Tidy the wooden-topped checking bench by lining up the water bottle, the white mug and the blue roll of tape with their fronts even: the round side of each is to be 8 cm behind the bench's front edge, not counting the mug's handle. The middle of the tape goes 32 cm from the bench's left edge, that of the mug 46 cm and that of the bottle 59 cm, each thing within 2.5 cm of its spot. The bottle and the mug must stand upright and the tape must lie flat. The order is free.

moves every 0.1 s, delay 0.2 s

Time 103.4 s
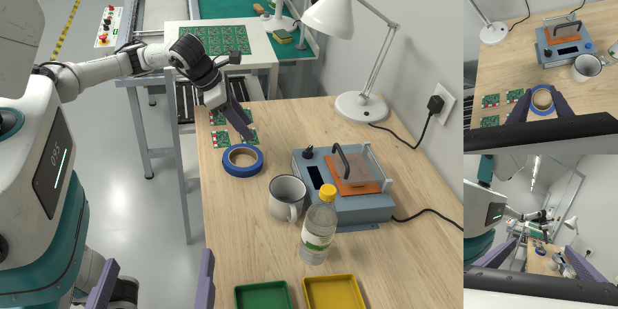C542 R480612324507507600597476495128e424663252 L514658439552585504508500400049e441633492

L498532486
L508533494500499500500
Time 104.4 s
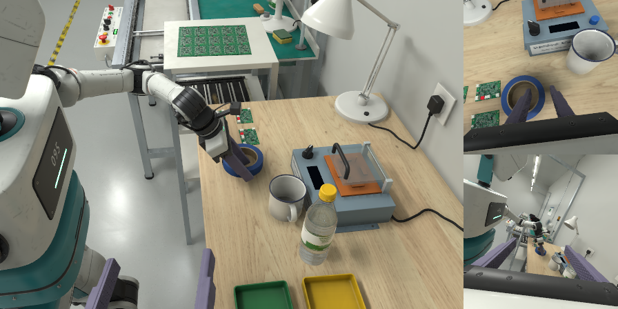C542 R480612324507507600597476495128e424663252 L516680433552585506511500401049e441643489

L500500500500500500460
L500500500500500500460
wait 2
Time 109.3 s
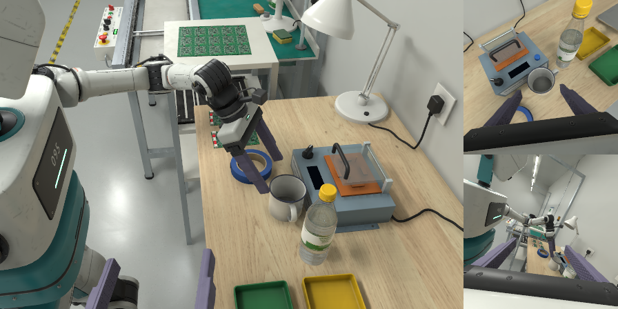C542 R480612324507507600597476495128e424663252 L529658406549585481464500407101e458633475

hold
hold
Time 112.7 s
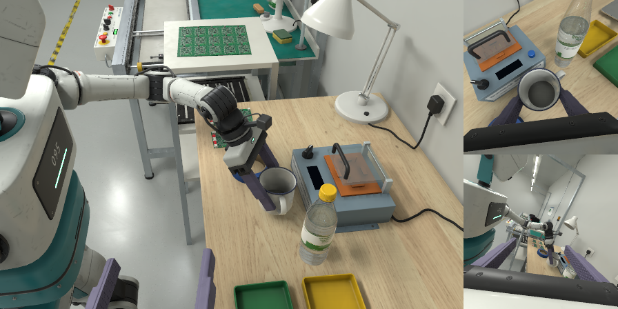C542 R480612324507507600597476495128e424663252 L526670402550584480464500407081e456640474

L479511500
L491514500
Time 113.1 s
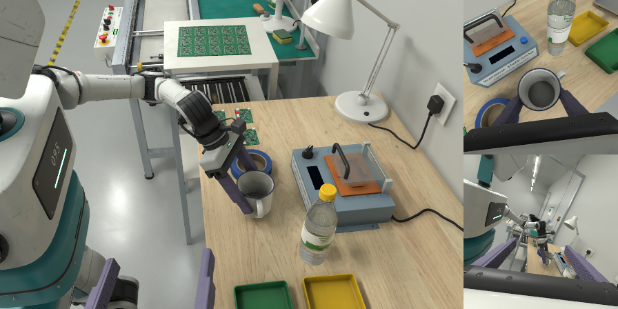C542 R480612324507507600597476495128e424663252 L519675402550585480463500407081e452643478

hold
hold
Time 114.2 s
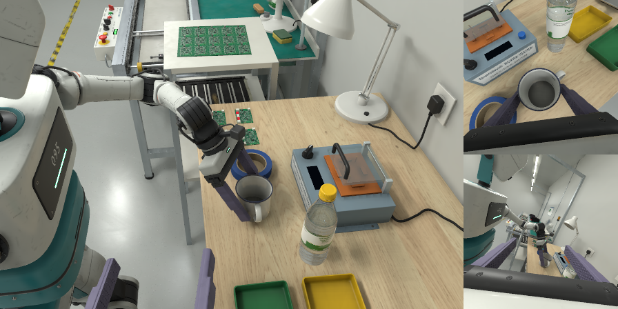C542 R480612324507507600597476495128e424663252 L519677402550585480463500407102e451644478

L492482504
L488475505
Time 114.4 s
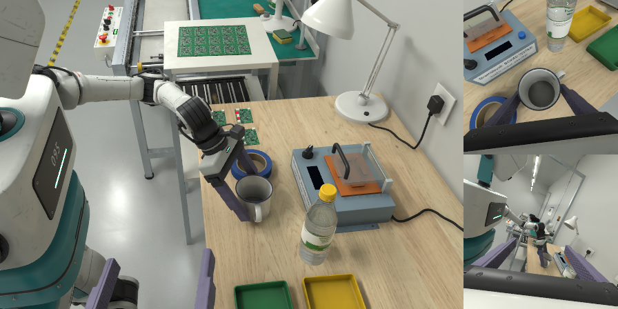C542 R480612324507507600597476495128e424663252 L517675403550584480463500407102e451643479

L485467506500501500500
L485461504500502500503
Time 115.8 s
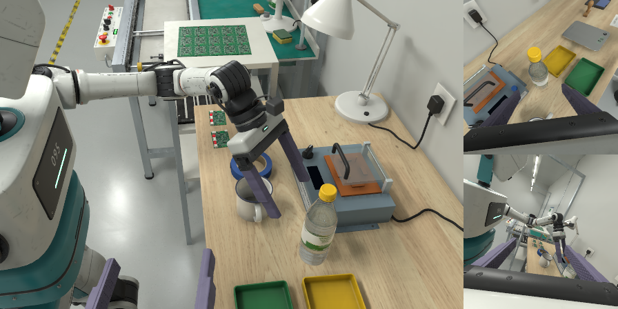C542 R480612324507507600597476495128e424663252 L537647380547581465440500420110e468627458

hold
hold
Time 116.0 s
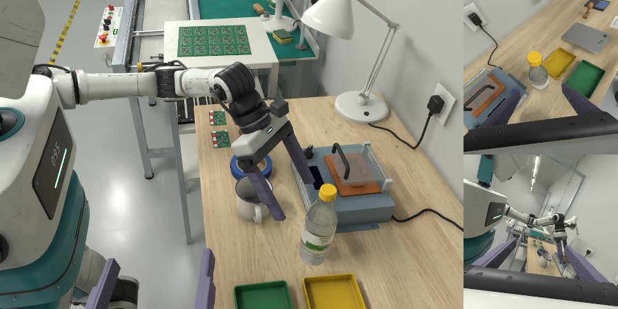C542 R480612324507507600597476495128e424663252 L538647379547581465440500420110e468627457

L503504498
L508508495
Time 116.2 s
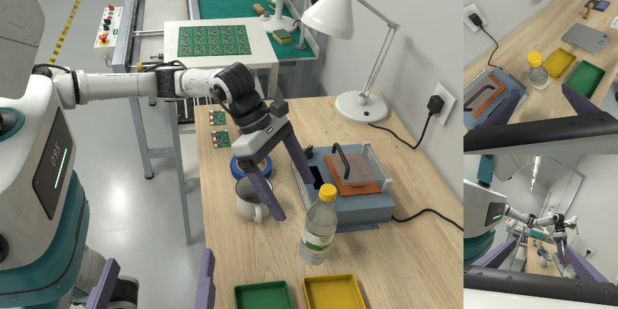C542 R480612324507507600597476495128e424663252 L538647379547581465440500420110e468627457

L514515490
L519520487
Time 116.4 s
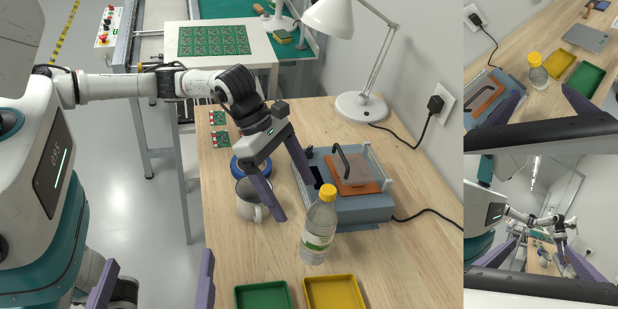C542 R480612324507507600597476495128e424663252 L540649378547581465440500420110e469628456

L521522485
L521522485
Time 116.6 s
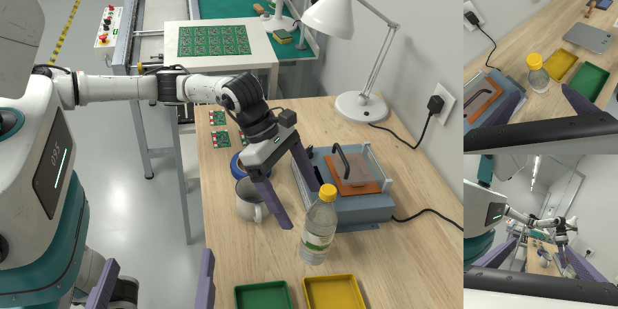C542 R480612324507507600597476495128e424663252 L545655374547581465440500420110e469629453

L518518488
L514513491
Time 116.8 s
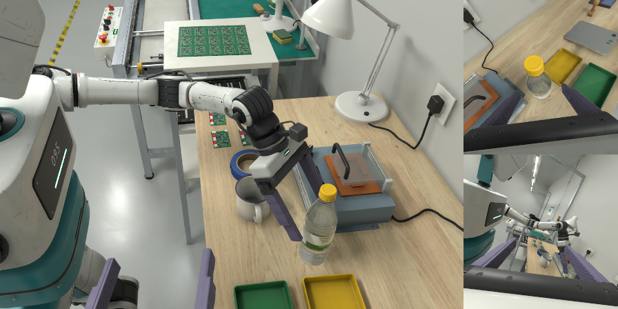C542 R480612324507507600597476495128e424663252 L549660371547581465440500420110e470630448

L510509493
L507507494
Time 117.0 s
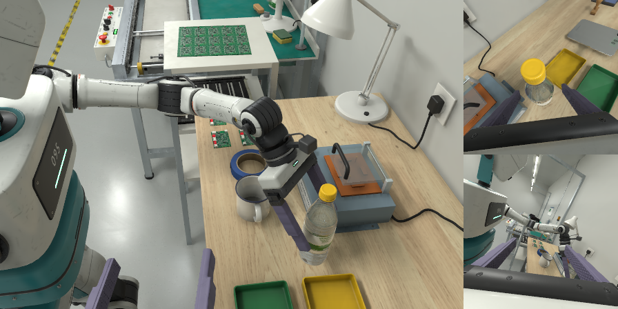C542 R480612324507507600597476495128e424663252 L552662369547581465440500420110e471630445

hold
hold
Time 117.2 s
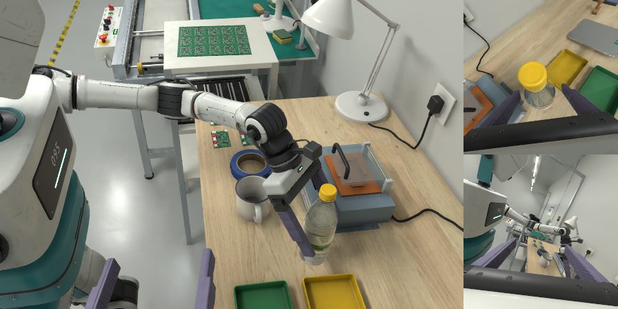C542 R480612324507507600597476495128e424663252 L553664368547581465440500420110e471630443

L500500500500500500460
L500500500500500500460
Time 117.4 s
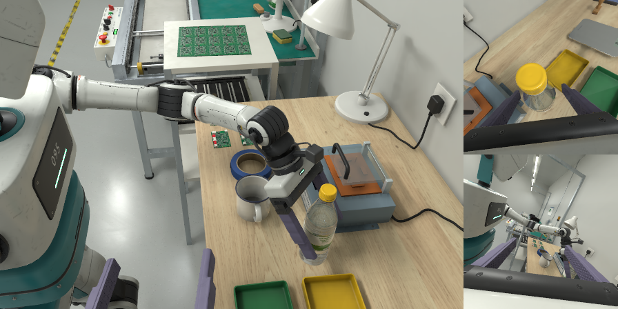C542 R480612324507507600597476495128e424663252 L553663368547581465440500420110e471631443

L500500500500500500460
hold
hold
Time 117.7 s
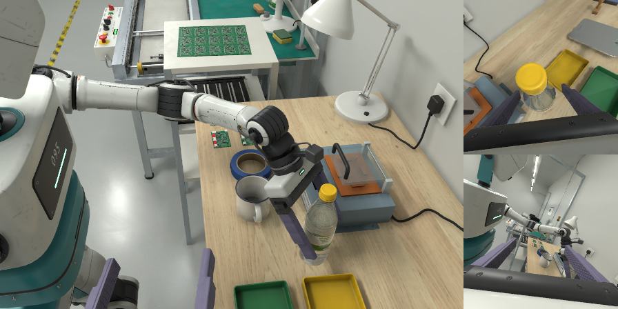C542 R480612324507507600597476495128e424663252 L553664368547581465440500420110e471631443

L500500500500500500460
L500500500500500500477
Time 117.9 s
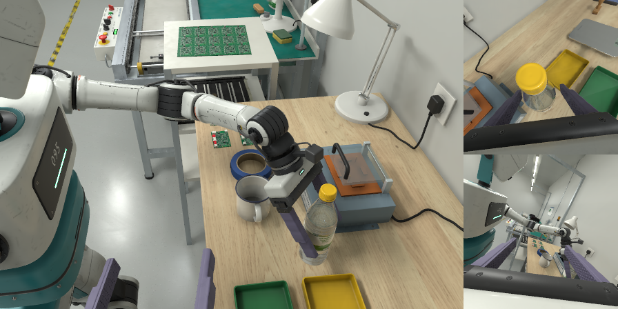C542 R480612324507507600597476495128e424663252 L553664368547581465440500420080e471631443

hold
hold
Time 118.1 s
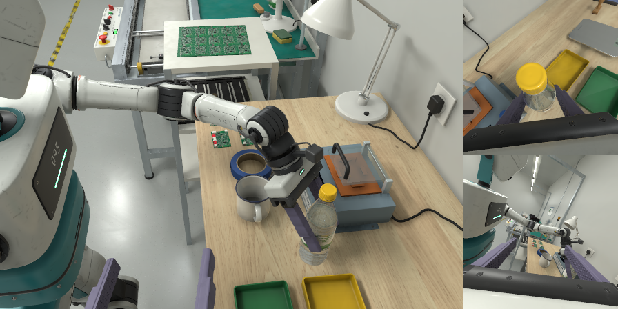C542 R480612324507507600597476495128e424663252 L553664368547581465440500420070e471631443

hold
L500499500
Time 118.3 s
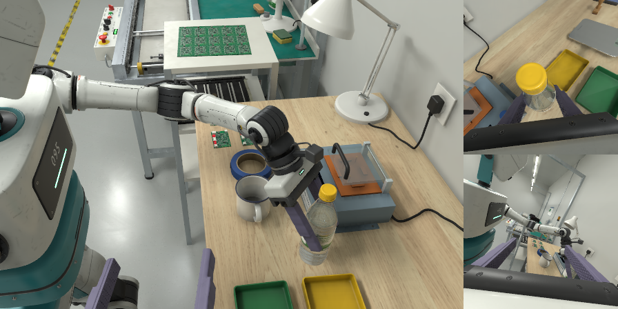C542 R480612324507507600597476495128e424663252 L553664368547581465440500420060e471631443

L499494500
L498488500
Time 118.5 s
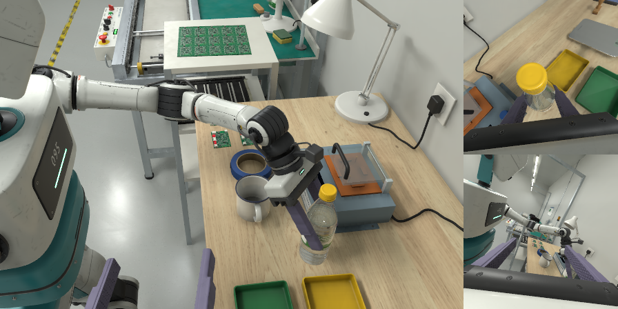C542 R480612324507507600597476495128e424663252 L553664368547581465440500420060e471631443

L497482499
L497482500
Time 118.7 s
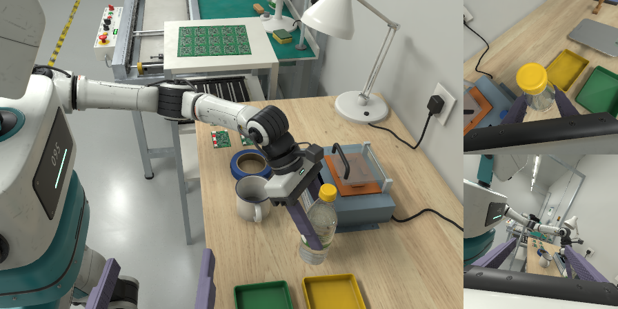C542 R480612324507507600597476495128e424663252 L553663368547581465440500420060e472630443

L498489500
hold
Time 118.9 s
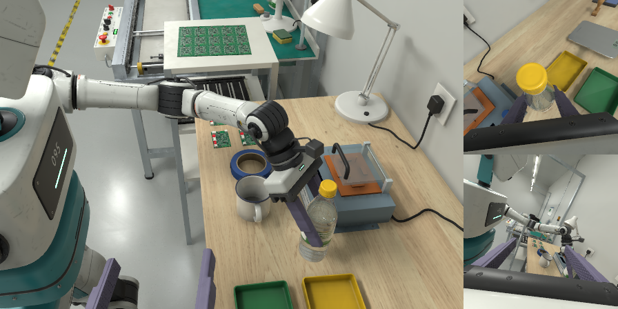C542 R480612324507507600597476495128e424663252 L552658368547581465440500420060e472628443

hold
L494498500
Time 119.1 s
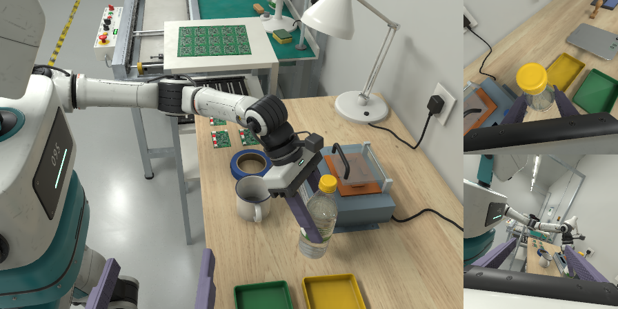C542 R480612324507507600597476495128e424663252 L552657368547581465440500420060e472627443

L487498500
L477498500
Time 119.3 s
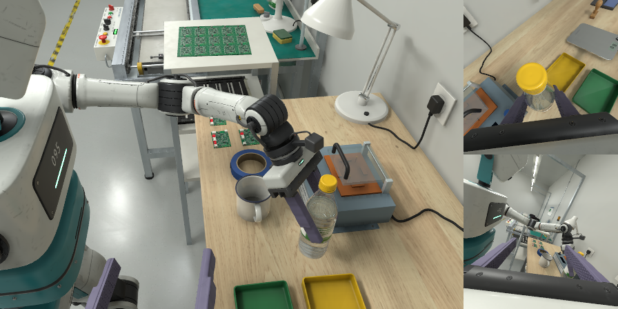C542 R480612324507507600597476495128e424663252 L551657368547581465440500420060e472628444

L468498500
L460498500
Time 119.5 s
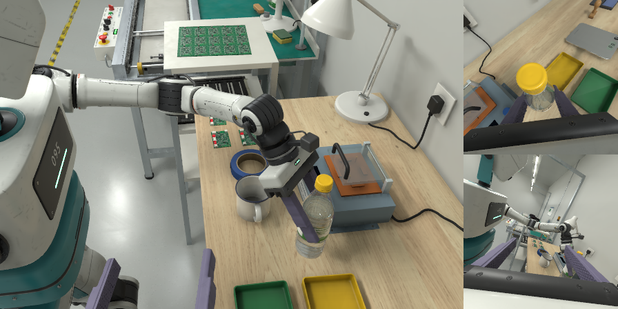C542 R480612324507507600597476495128e424663252 L547657368547581465440500420060e471629447

L457498500
L460502499
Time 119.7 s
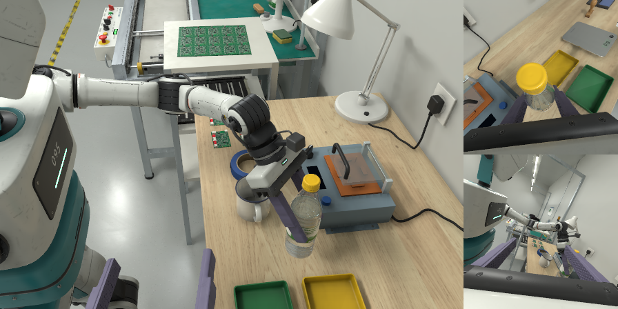C542 R480612324507507600597476495128e424663252 L538657368548581465440500420060e470631451

L465507499
L477511500
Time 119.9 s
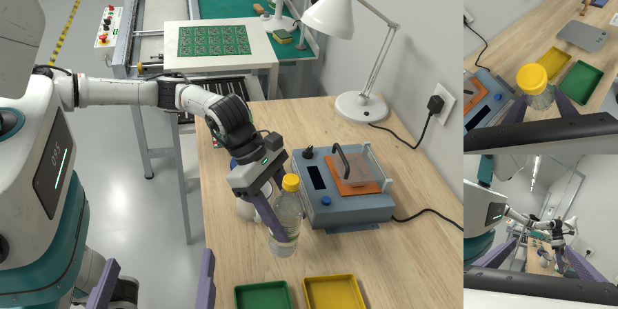C542 R480612324507507600597476495128e424663252 L529657368548581465441500420060e468633454

L490513500
L497511500
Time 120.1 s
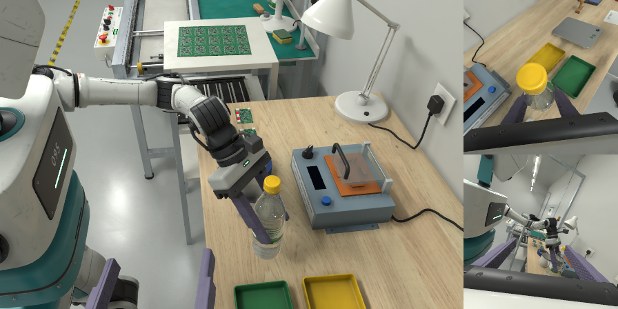C542 R480612324507507600597476495128e424663252 L523659368548581465440500420060e467635456

L499508500
L500504500
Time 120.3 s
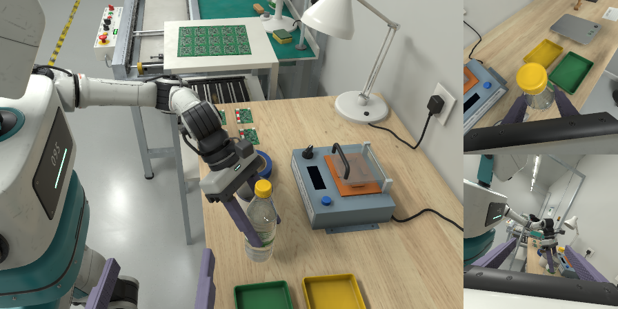C542 R480612324507507600597476495128e424663252 L523662368547581465440500420060e467636456

hold
hold
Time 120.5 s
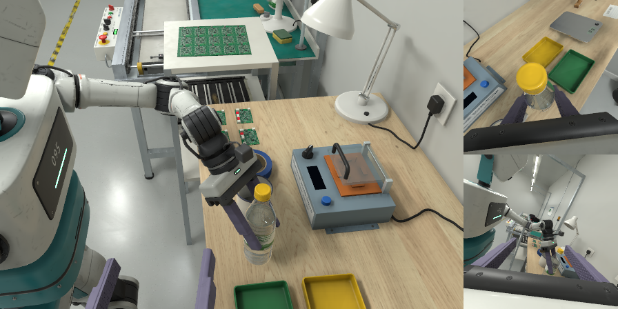C542 R480612324507507600597476495128e424663252 L523664368547581465440500420060e466637456

L500500500500500500526
hold
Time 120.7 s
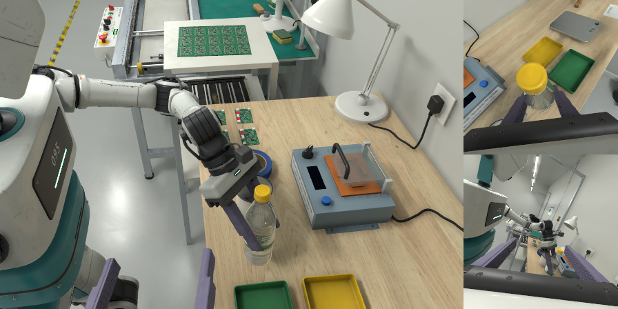C542 R480612324507507600597476495128e424663252 L523664368547581465440500420060e466637456

hold
hold
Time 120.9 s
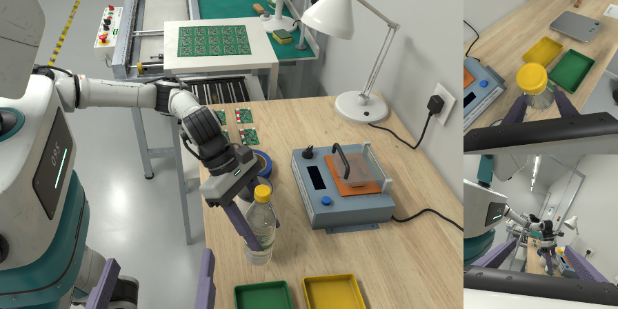C542 R480612324507507600597476495128e424663252 L523663368547581465440500420068e466637456

hold
hold
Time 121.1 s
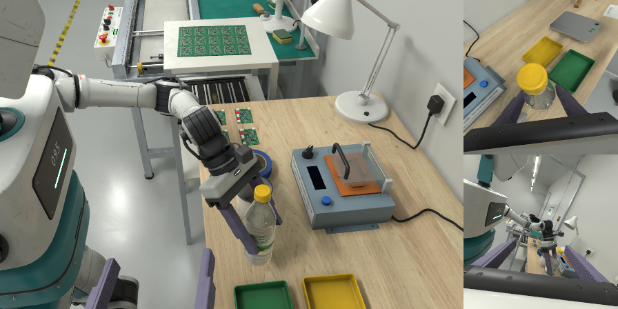C542 R480612324507507600597476495128e424663252 L523663368547581465440500420086e466637456

L499500501
L496497503
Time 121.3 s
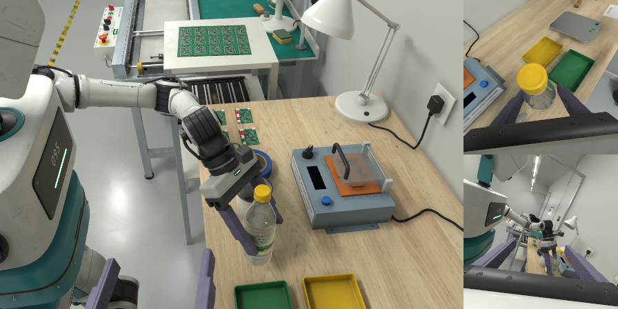C542 R480612324507507600597476495128e424663252 L523663368547581465440500420086e466637456

L492493506
L487486509
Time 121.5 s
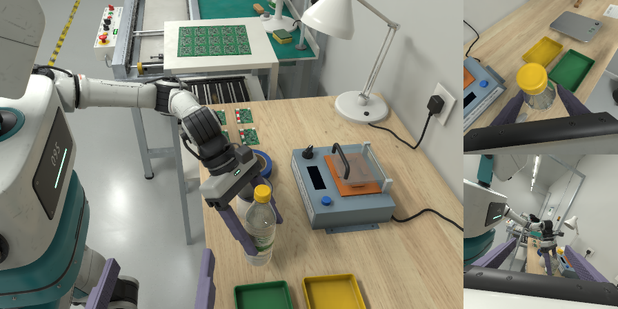C542 R480612324507507600597476495128e424663252 L522663368547581465440500420086e466637457

L482481514
L477477519
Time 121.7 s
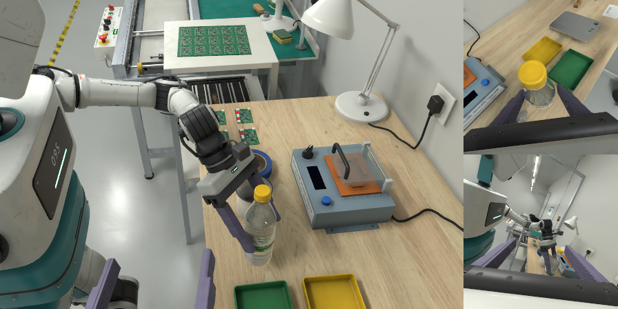C542 R480612324507507600597476495128e424663252 L520661369547581465440500420086e466636459

L472473524500500501509
L471471527501500501500
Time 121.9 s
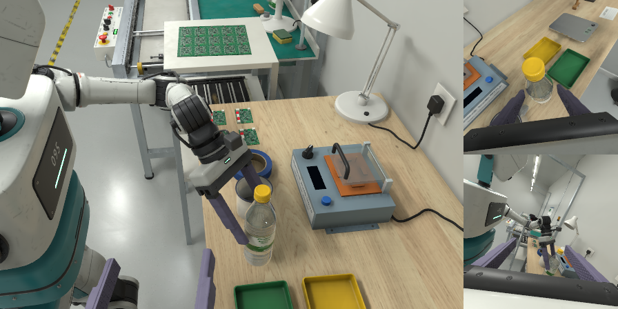C542 R480612324507507600597476495128e424663252 L516656373547581465440500420086e465634463

L473472529501500501515
L475476528
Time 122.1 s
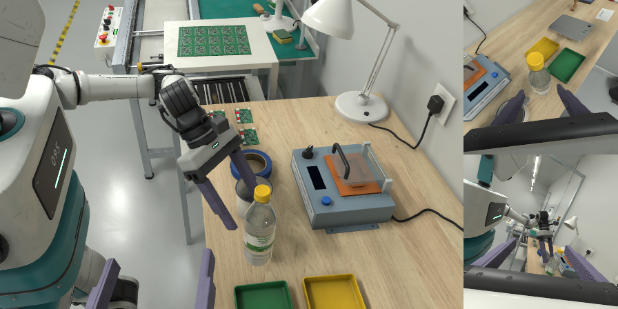C542 R480612324507507600597476495128e424663252 L508648380547581465440500420090e463631468

L478479525501500502500e492492516
L485485519
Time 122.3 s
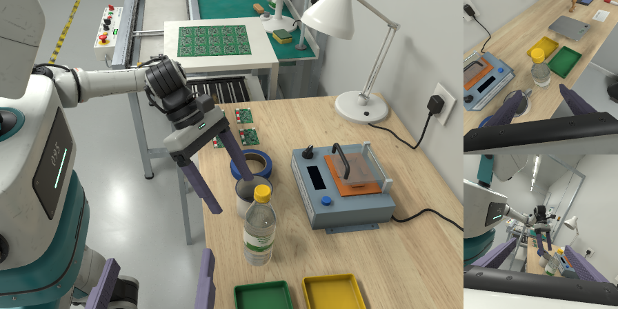C542 R480612324507507600597476495128e424663252 L503644385547581465441500420101e460628473

L491491511
L496496505
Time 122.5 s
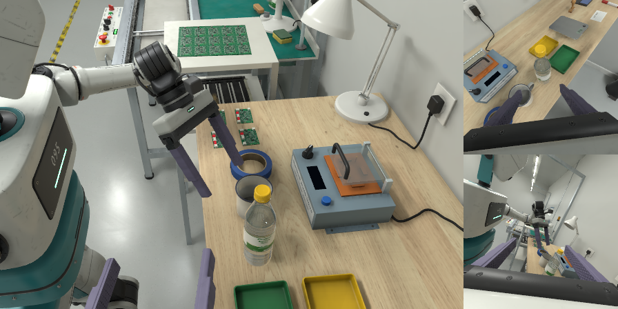C542 R480612324507507600597476495128e424662252 L498639391546582466441500420101e459627475

hold
hold
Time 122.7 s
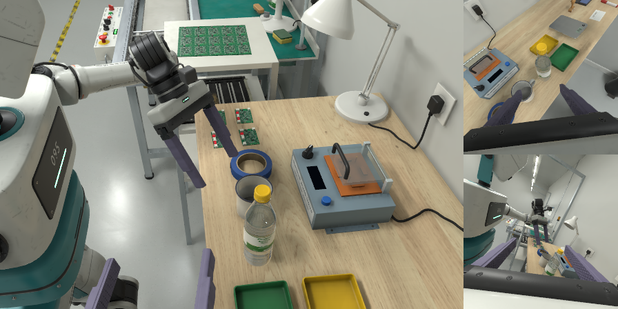C542 R480612324507507600597476495128e424663252 L497638392546582466441500420101e459626476

hold
hold
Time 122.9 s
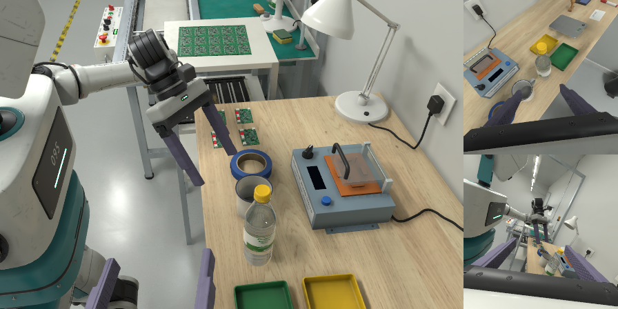C542 R480612324507507600597476495128e424663252 L497638392546582466441500420101e459626476

hold
hold
